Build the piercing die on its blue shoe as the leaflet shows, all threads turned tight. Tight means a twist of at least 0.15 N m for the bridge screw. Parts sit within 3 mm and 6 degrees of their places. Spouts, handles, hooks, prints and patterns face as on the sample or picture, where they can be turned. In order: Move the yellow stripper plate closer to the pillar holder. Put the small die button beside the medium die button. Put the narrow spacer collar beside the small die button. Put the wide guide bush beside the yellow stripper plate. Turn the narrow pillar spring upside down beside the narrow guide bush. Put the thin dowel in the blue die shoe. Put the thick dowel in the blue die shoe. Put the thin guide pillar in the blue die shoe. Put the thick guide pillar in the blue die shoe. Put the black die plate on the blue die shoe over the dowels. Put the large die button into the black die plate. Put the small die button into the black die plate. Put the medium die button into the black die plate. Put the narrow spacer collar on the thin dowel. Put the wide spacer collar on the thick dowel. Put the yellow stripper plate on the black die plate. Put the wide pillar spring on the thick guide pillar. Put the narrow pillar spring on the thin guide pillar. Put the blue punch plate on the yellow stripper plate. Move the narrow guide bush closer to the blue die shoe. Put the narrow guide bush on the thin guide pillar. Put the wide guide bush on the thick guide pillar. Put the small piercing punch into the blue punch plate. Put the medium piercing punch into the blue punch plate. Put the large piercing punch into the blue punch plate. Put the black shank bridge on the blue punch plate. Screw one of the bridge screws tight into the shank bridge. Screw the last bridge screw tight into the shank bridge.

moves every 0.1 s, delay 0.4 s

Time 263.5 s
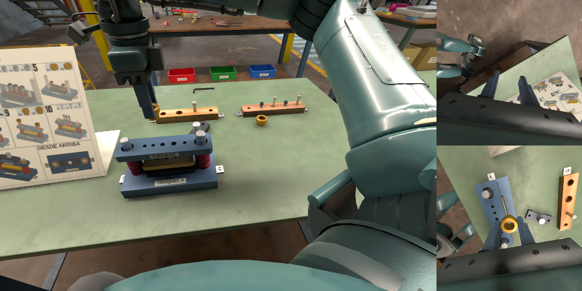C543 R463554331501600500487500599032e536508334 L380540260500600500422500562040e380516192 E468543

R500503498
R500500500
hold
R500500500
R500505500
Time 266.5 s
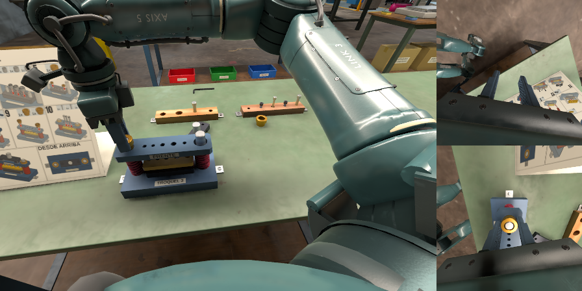C543 R454568322500600500457500590032e529515335 L379540260500600500422500562040e380516192 E468543

hold
R499504500499499500510
R499500499499499500506
R499499499
hold
hold
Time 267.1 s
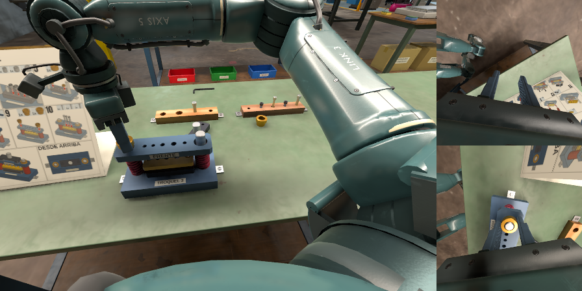C543 R454568322500600500448500586032e529515336 L379540260500600500422500562040e380516192 E468543

hold
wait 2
R500494500
R500488500
R501489500
R501494501
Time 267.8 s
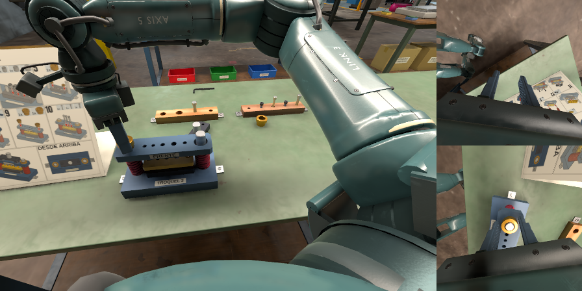C543 R454568322499600500448500585038e529515335 L380540260500600500422500562040e380516192 E468543

hold
R500500500
R500500500501500500483
R500501500
hold
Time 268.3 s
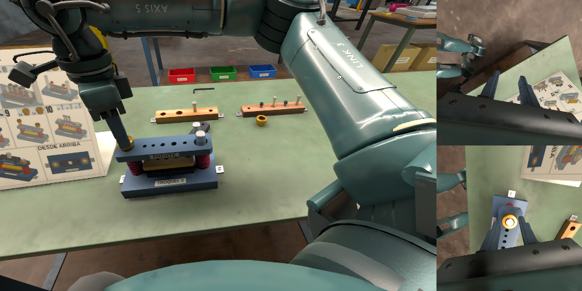C543 R455564322500600500448500585038e529514335 L380540260500600500422500562040e380516191 E468543

hold
hold
R500502500
R500504500
R500507500
